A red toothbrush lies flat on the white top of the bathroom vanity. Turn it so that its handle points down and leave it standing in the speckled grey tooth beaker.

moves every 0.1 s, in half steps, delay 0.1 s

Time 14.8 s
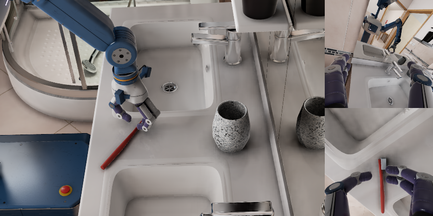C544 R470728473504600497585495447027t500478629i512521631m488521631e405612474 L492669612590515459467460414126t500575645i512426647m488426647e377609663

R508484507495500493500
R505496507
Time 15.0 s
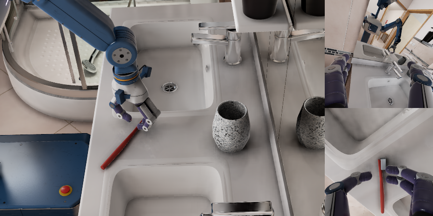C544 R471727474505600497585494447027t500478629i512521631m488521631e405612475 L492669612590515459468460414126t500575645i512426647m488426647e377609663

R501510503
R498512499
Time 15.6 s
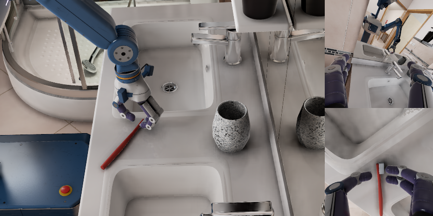C544 R472729475507600495585491448027t500478629i512521631m488521631e406612477 L492669612590515459468460414126t500575645i512426647m488426647e377609663

hold
Ri500495500m500495500
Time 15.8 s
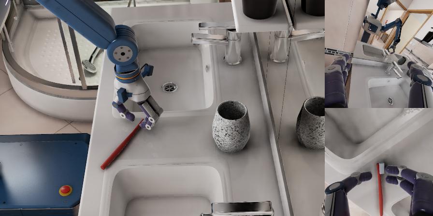C544 R472729475507600495585491448025t500478629i512521631m488521631e406612477 L492669612590515459467460414126t500575645i512426647m488426647e377609663

Rt500503500i500495500m500495500
Ri500495500m500495500
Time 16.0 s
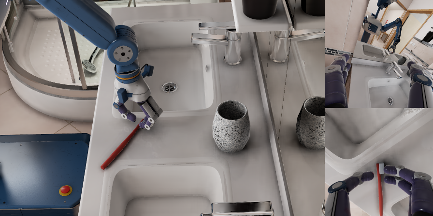C544 R472729475507600495585491448018t500482629i512517631m488517631e406612477 L492669612590515459467460414126t500575645i512426647m488426647e377609663

Rt500503500i500495500m500495500
Rt500503500i500495500m500495500
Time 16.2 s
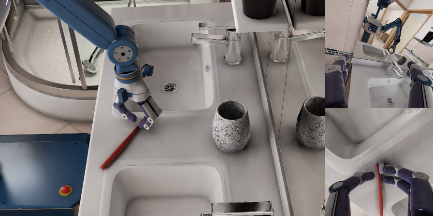C544 R472729475507600495585491448014t500483630i512514631m488514631e406612477 L492669612590515459467460414126t500575645i512426647m488426647e377609663

Rt500504500i500495500m500495500
Rt500504500i500495500m500495500
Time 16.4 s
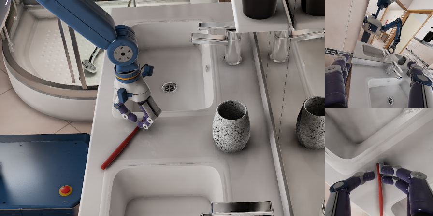C544 R472729475507600495585491448011t500484630i512512631m488512631e406612477 L492669612590515459467460414126t500575645i512426647m488426647e377609663

Rt500504500i500495500m500495500
Rt500504500i500495500m500495500
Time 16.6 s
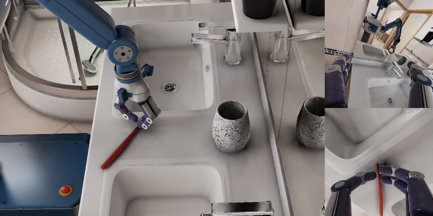C544 R472729475507600495585491448006t500486630i512509631m488509631e406612477 L492669612590515459467460414126t500575645i512426647m488426647e377609663

Rt500504500
Rt500505500
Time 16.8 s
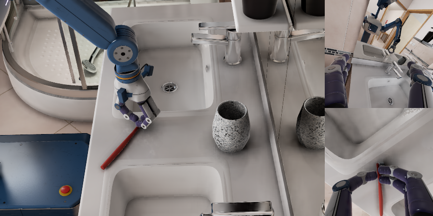C544 R472729475507600495585491448000t500489630i512506631m488506631e406612477 L492669612590515459467460414126t500575645i512426647m488426647e377609663

Rt500500499i500499499m500499499
Rt500502498i500498498m500498498
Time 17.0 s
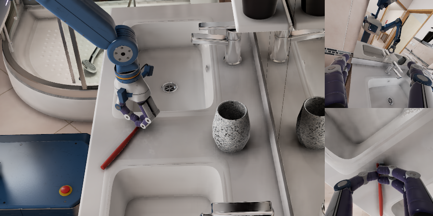C544 R472729475507600495585491448000t500492630i512504631m488504631e406612477 L492669612590515459467460414126t500575645i512426647m488426647e377609663

Rt500504497i500496498m500496498
Rt500506496i500495497m500495497
R495494497t500505497i500496498m500496498
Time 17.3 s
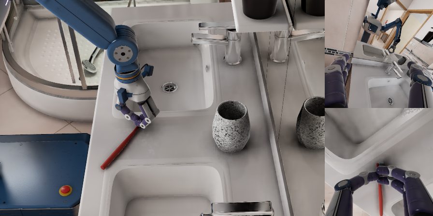C544 R472729475507600495585491448000t500493628i512503630m488503630e406612477 L492669612590515459467460414126t500575645i512426647m488426647e377609663

R493478496t500501500i500499500m500499500
R494458494t500499500i500501500m500501500
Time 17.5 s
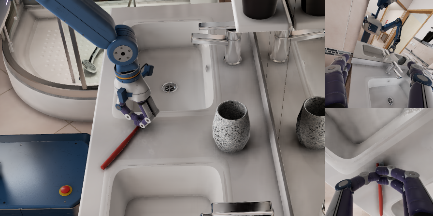C544 R472728475507600495585491448000t500494628i512502629m488502629e406612477 L492669612590515459467460414126t500575645i512426647m488426647e377609663

R505440491499506490500
R516432488498514478500
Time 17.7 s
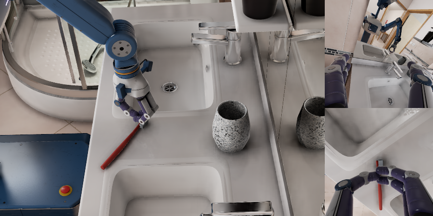C544 R472723474508600495585491447000t500493628i512503630m488503630e404610476 L492669612590515459467460414126t500575645i512426647m488426647e377609663

R524440486498518471500t500501500
R528456483497520469500
